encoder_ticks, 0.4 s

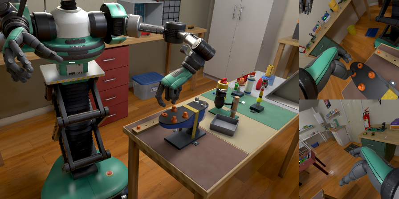R joints 62 64 -35 133 -141 78 -60, 527 -187 408, 63 56 -54, 70 -71 6, 96, tips 15 -12 123, 21 106 124, 4 106 125, -13 107 122, -28 104 102. L joints 93 48 -84 72 123 -84 -77, 535 209 213, -1 0 -100, 17 98 0, 27, tips 17 -26 124, 24 -68 125, 6 -69 125, -10 -40 62, -22 -40 55. Torso joints 267. Base. Camera 1136 -254 614, -75 47 -46, 51 86 5
2749,2781,1648,3566,446,2934,1368,96,15,-12,123,21,106,124,4,106,125,-13,107,122,-28,104,102,3102,2591,1087,2871,3446,1097,1175,27,17,-26,124,24,-68,125,6,-69,125,-10,-40,62,-22,-40,55,267,0,0,2048

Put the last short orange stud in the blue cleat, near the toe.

2749,2780,1647,3566,445,2934,1368,96,15,-12,123,21,106,124,4,106,125,-13,107,122,-28,104,102,3110,2853,1028,3335,3266,1408,1693,30,15,-24,125,24,-69,125,6,-70,125,-10,-40,65,-22,-40,58,267,0,0,2048
